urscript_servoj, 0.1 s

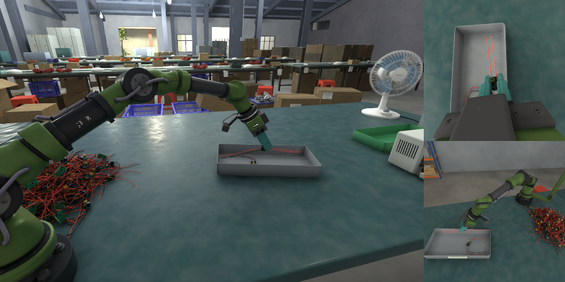R joints 9 61 -17 45 -23 58 27, 636 -257 860, 31 -44 -84, -81 -59 1, 16. Camera -55 -455 1175, 78 48 -40, 52 -85 0
servoj([0.1644, 1.0659, -0.2923, 0.7771, -0.4100, 1.0176, 0.4776])
rq_move(212)

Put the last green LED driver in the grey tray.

servoj([0.1698, 1.1745, -0.3074, 0.6064, -0.4234, 1.1000, 0.4781])
rq_move(225)
